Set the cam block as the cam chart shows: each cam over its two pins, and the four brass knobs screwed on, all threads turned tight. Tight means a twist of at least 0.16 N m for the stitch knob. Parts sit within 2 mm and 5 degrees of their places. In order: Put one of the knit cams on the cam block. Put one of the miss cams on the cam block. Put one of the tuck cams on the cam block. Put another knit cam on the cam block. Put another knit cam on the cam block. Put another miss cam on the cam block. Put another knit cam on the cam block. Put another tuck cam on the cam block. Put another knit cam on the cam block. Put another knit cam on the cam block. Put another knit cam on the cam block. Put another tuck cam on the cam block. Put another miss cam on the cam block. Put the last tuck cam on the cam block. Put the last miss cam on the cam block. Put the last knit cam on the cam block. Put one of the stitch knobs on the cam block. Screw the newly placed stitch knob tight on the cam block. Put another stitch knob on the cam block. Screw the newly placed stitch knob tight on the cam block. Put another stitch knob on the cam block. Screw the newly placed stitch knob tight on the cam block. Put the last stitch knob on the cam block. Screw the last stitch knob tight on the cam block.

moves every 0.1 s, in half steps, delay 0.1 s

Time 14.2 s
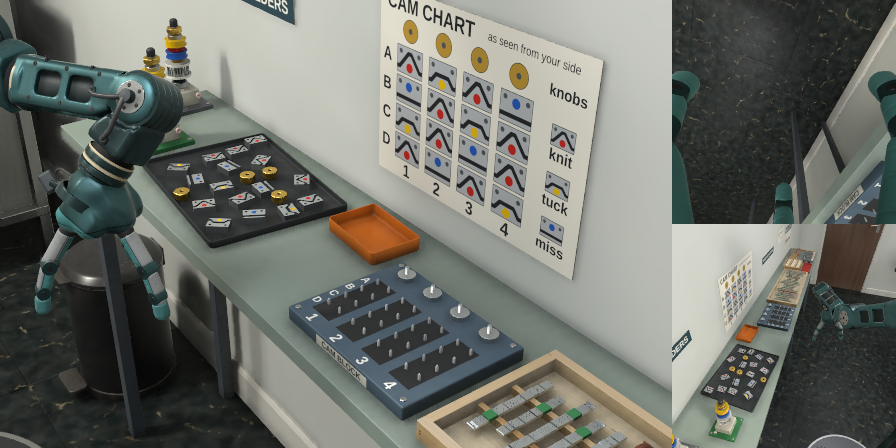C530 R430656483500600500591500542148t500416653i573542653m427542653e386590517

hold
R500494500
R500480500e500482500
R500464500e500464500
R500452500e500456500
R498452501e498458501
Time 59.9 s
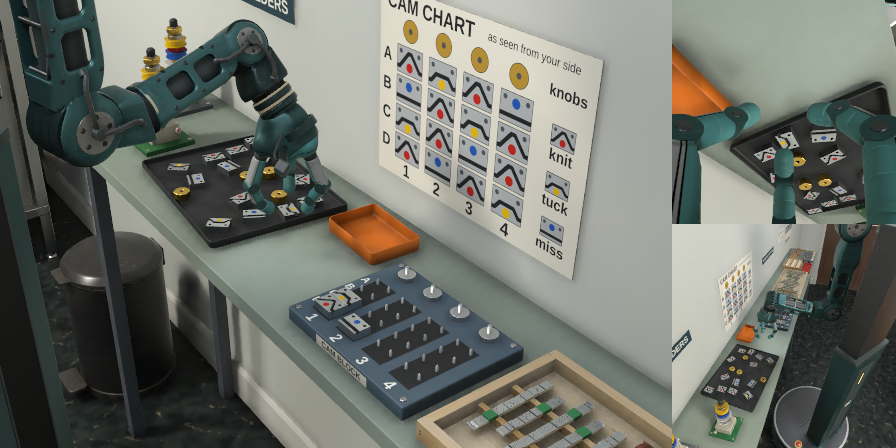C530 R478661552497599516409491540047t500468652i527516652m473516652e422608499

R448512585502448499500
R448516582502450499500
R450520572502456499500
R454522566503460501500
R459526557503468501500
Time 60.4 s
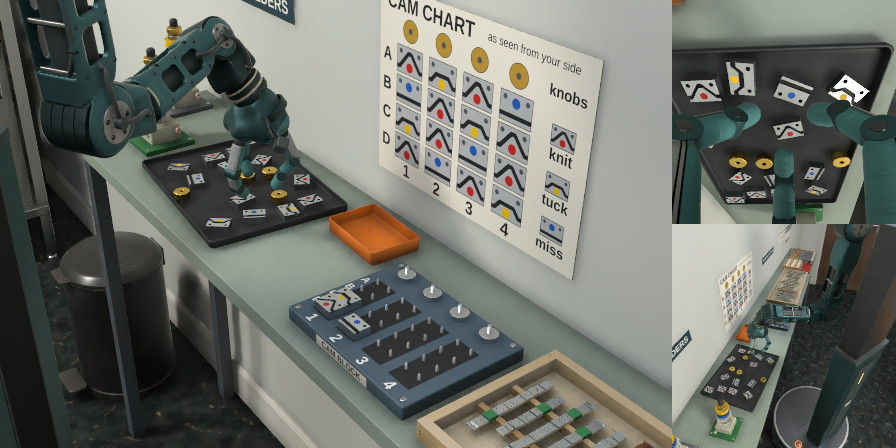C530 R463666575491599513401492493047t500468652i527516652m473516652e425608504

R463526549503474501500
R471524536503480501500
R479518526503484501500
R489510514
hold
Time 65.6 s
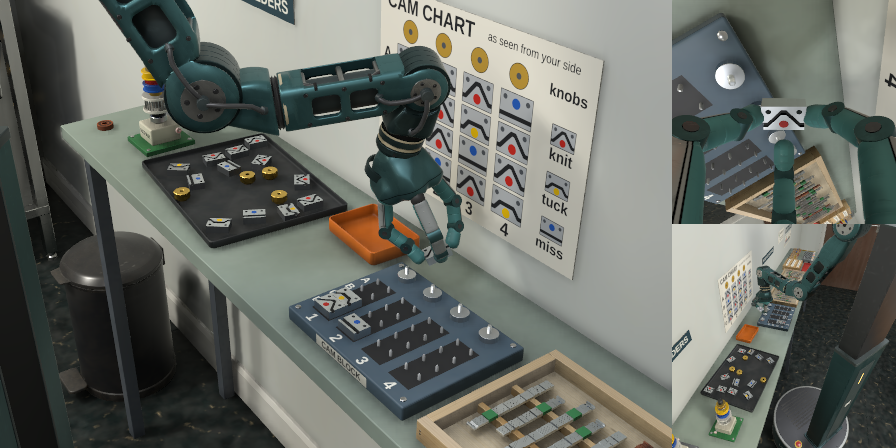C530 R534661505532593482580463453033t500472652i524514652m484509649e465597502

R492514424515594531500
R483518433516588528500
R481522442514580524500
R479522457509566520500i492495497m499500500
R483518468507550514500
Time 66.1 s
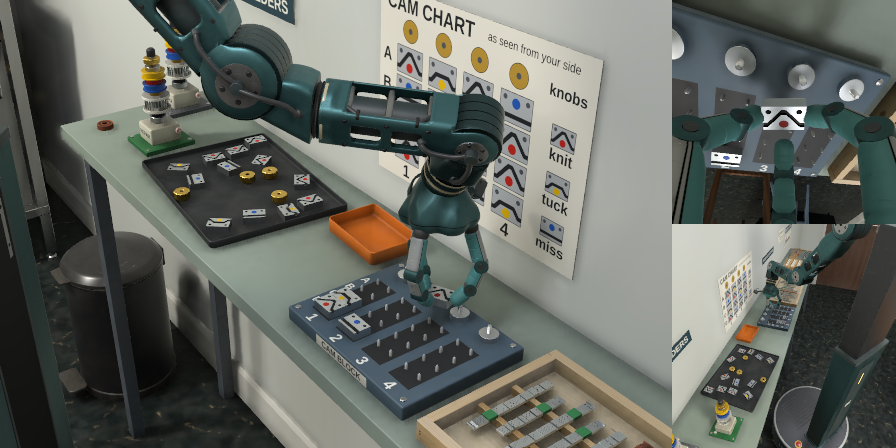C530 R530666487492599485525488404032t500472652i524514652m485509649e477588489

R490510483503528507500
Rt500506497i493496497
Ri493495497
R498500501t500507498i492495497
Rt500509497i489493496m503498499
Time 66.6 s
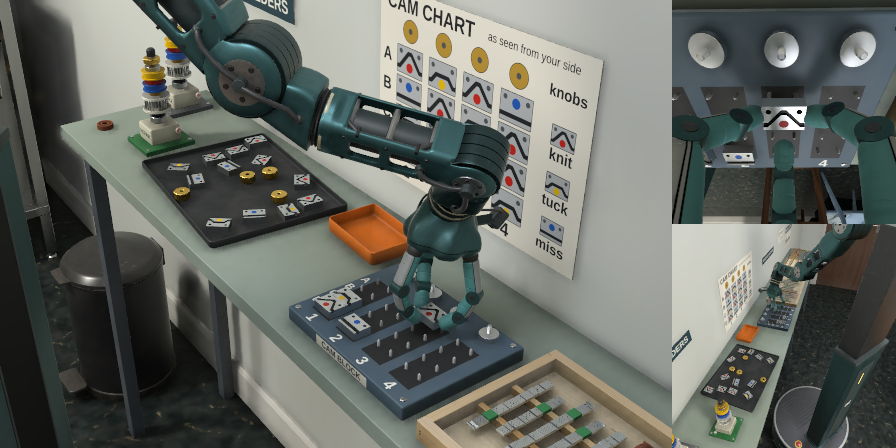C530 R527668484484598490508491401033t500472652i524514652m484509649e477587487

Rt500511496i487492494m505497497
Rm504497498
R501506502t500509496i488493495m502499499
R501512502498500501500t500509497i489493496m499500501
R501514502i489494496
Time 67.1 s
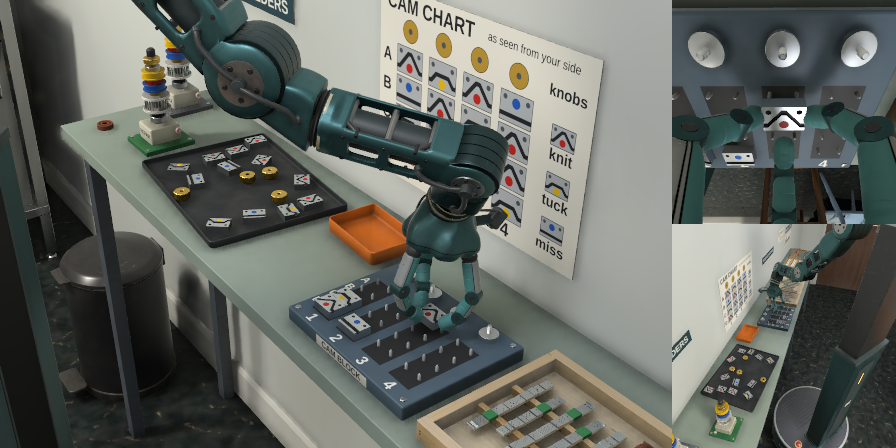C530 R527669484484598489508490401029t500472652i524514652m488507647e478587487

R500512500
R499512498
R499510498
R500506500t500507498i491494496m498501501
hold
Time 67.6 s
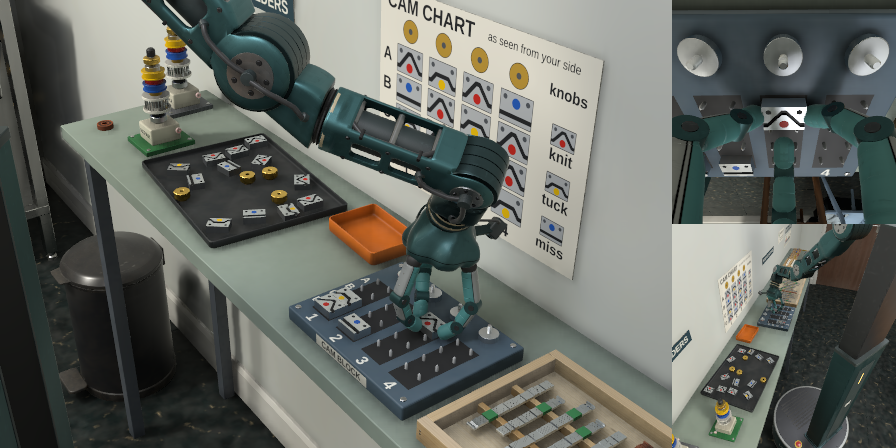C530 R527672484484598489508490401030t500472652i524514652m487507648e480585487

Ri491495497m498501501
hold
Rt500505498i494496497
R500500500t500502499i498499499
Rt500499500i501500500
Rt500499500
R500498500t500498500i501501500m498501500
Rt500497500i502501500m497502500
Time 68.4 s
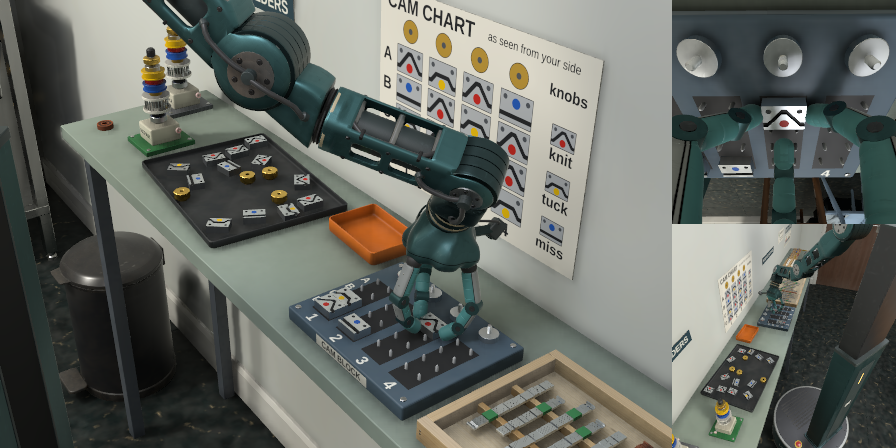C530 R527672484484598489508490401035t500470652i526515652m485509649e480585487

R500496500t500494500i505503500m492505501
Ri505503500m488507502
Rt500497500i503502500m489506503
Rm492505502
hold
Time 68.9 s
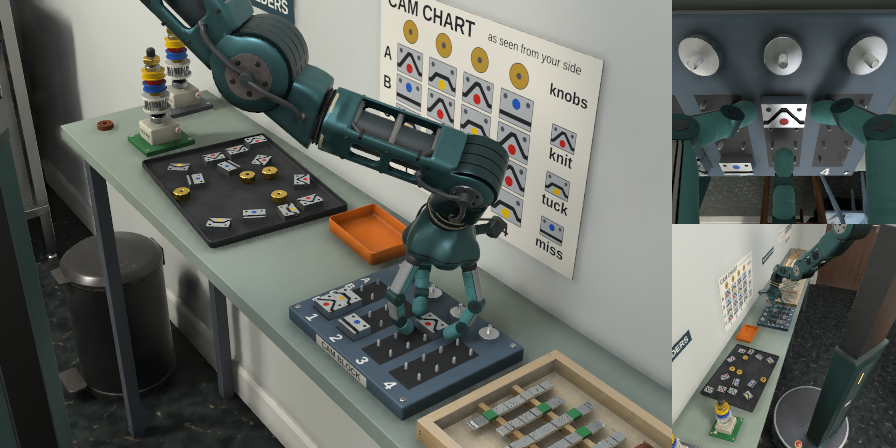C530 R527671484484598489508490401052t500465652i530517653m472516652e479586487

Rt500502500i498499500m500500501
R500496500i497498499m502499500
R500490500
R498482501i499500500m501500500
R499476503500498500500t500502500i498499500m502499500
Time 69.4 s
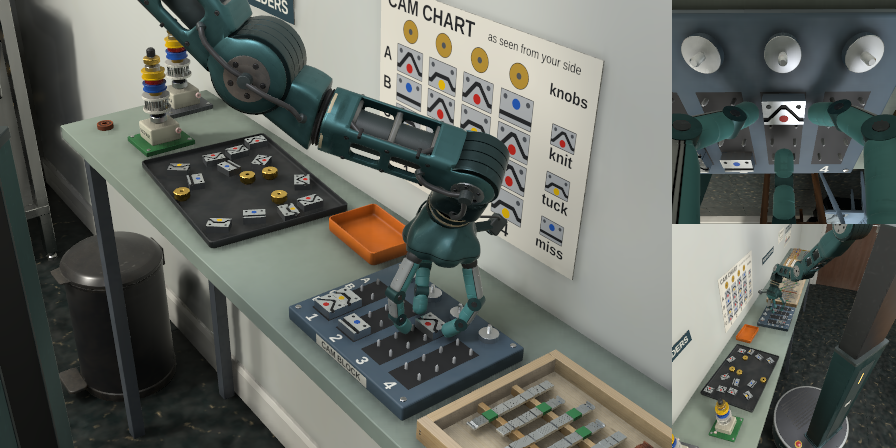C530 R527669484484598489509490401048t500467652i528516652m473516652e478587487

R497474512497494499500i500500501m500500501
R492474526494492501500i498499500m502499500
R488478539489488501500i500500501m499500500
R484480550487484500500
R480484560486482498500i501500500
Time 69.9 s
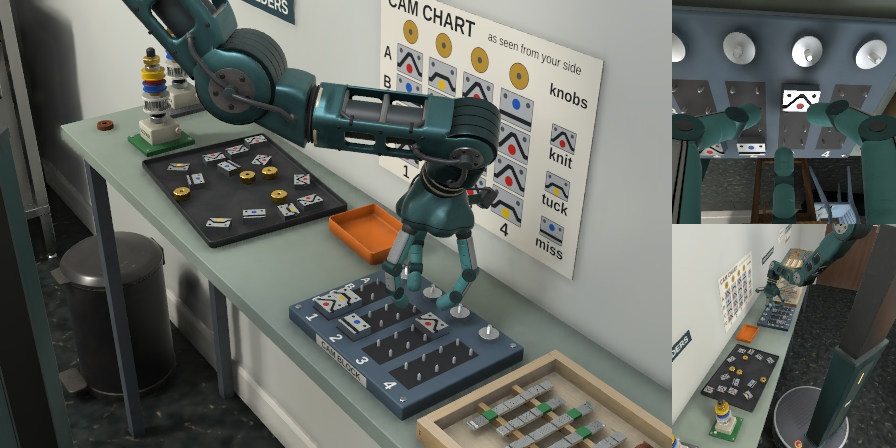C530 R525663492486597481518483403046t500469652i527516653m473515652e472593494

R477486568487480495500
R472486576488480493500
R469488584488480493500
R467490589490478489500
R466492592493478486500
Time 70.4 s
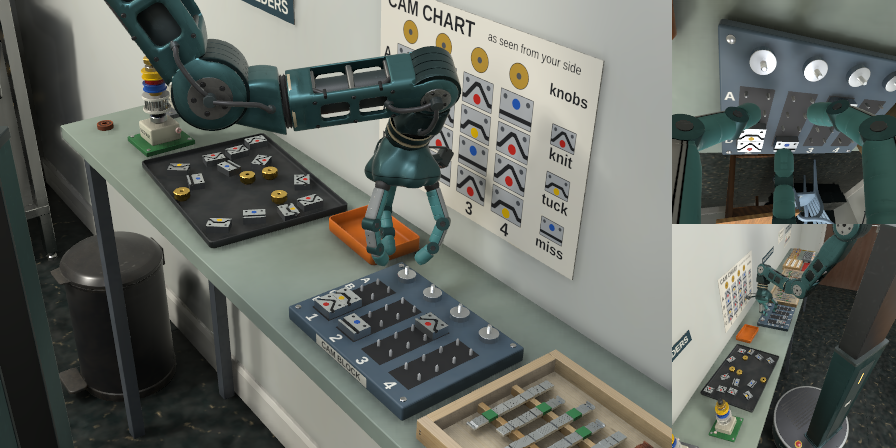C530 R517659515500594467535469412047t500469652i527516652m473516652e460599506

R462494596495478485500
R461494599499480485500
R460496601503480483500
R458498602507480481500
R458500602509482482500
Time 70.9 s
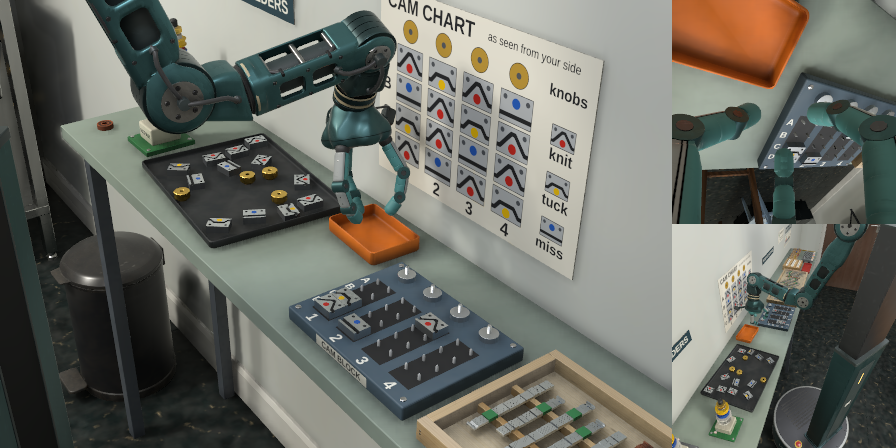C530 R507658542522593470546463419047t500469652i527516652m473516652e447604512

R457502600514482482500
R457504600516484483500
R458506598518486487500
R459510595519490489500
R461514590519492489500
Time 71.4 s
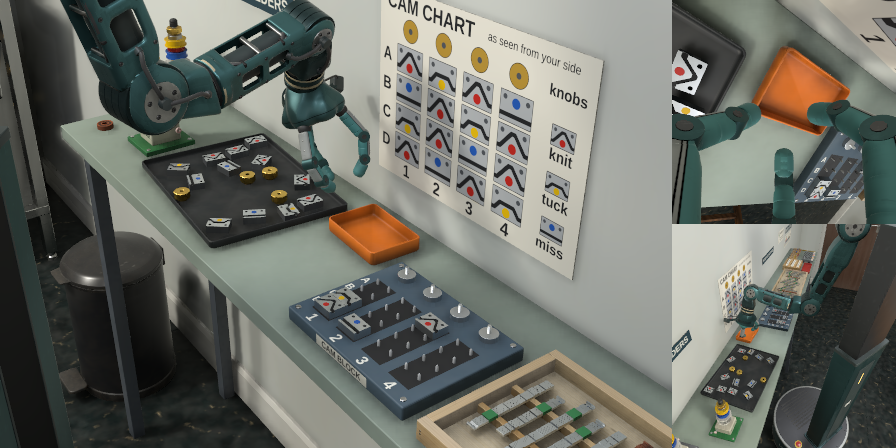C530 R497659569537592486551468420047t500469652i527516652m473516652e439605515

R465516583518494491500
R466520578516494492500
R472524571515496495500
R475526563513500496500
R479526554511502499500
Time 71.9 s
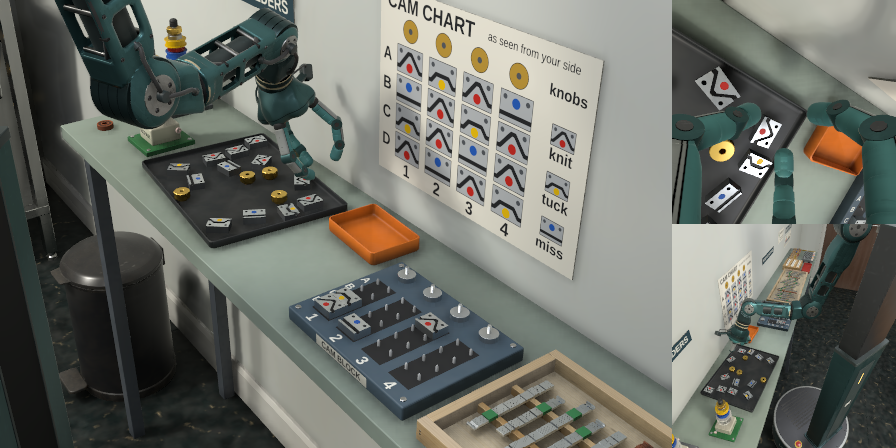C530 R489665589543590499551475418047t500469652i527516652m473516652e436605519

R484526545509502500500
R488524535507504501500
R492518526504504500500
R497510512503502501500
hold
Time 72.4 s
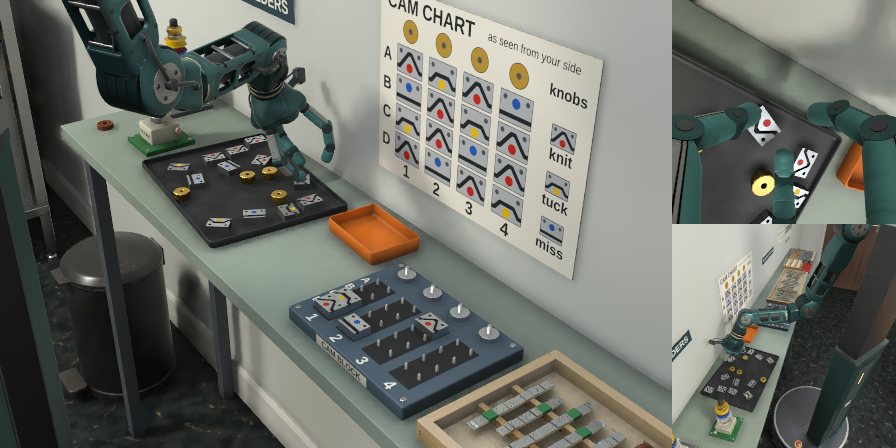C530 R486670596542591501549479415047t500469652i527516652m473516652e437603524

hold
hold
hold
R500514500
R501526502
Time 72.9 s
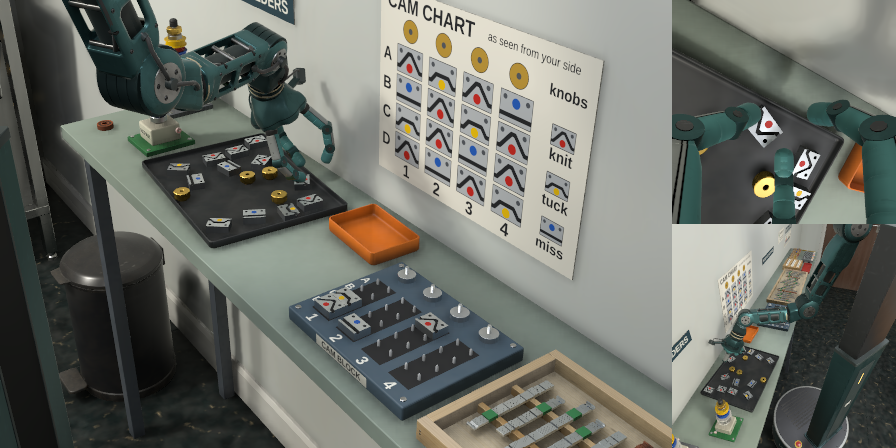C530 R487671596542591502549479415047t500469652i527516652m473516652e437603524

R501526502
R501518502
R498510501
hold
R499500498
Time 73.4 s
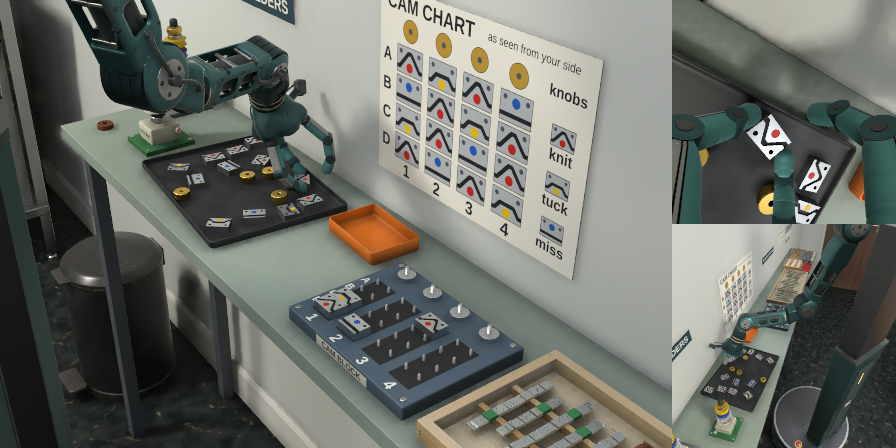C530 R487675596542591502549479415046t500469652i527516652m473516652e438603525

hold
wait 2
Rt500504500i496498500m504498500
R500502500
Rt500504500i496498500m504498500
Rt500502499i496498498m504498498
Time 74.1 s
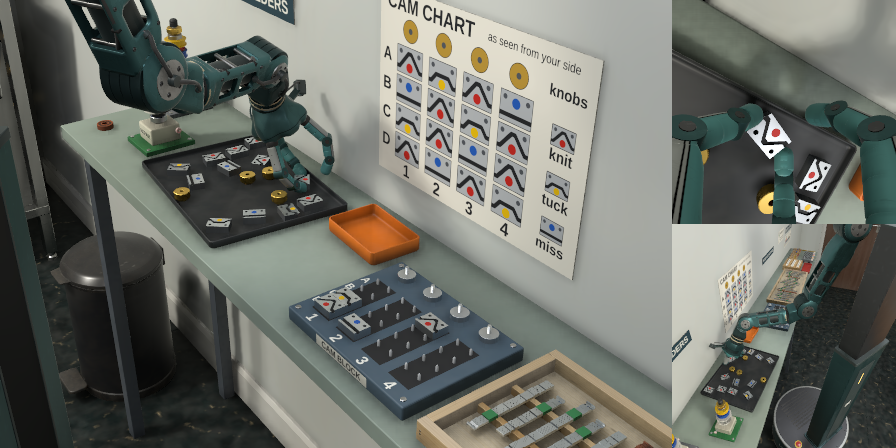C530 R487675596542591502549479415041t500471652i524514652m475515653e438603525

Rt500508497i490494495m511494495
R500500500t500513494i484491492m518490491
R500492500t500514494i486492493m518490492
R500482500t500515494i490495496m518490492
R500468500i496498499
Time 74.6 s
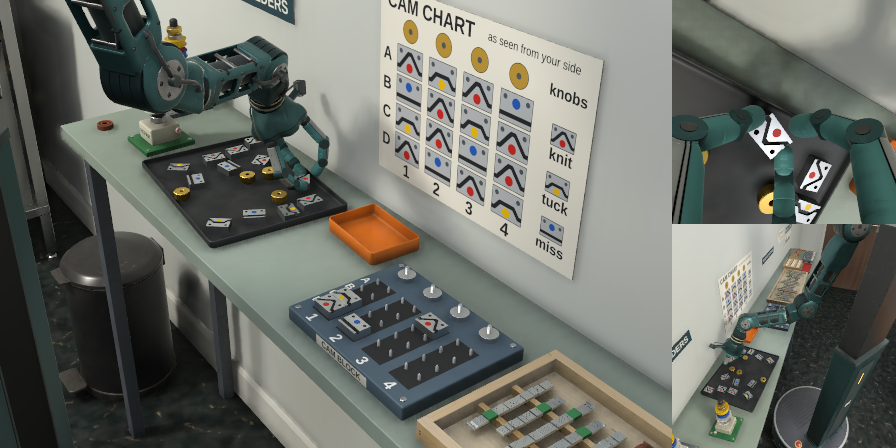C530 R487674596542591502549479415026t500473651i508505644m477513651e438603525

R500462500t500514495
R500474500i501501501m517490493
R500490500t500512496i502501502m516491494
Ri503502502m515491494
Rt500510497i504502502m513492495
